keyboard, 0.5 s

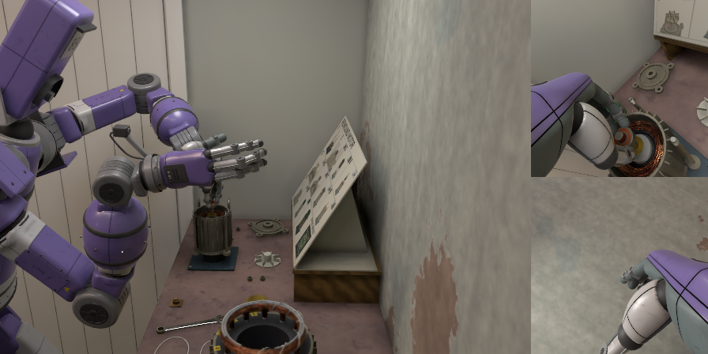R -49 258 861, 79 -18 59, 58 -10 -81, 96, tips 15 -12 123, 21 106 124, 4 106 125, -13 107 122. L -151 563 1320, -1 100 0, -30 0 -95, 23, tips 15 -25 125, 23 -63 125, 6 -63 125, -10 -43 56. Base. Camera 747, 0 35 94, 100 0 0

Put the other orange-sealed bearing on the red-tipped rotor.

L> f11 x15
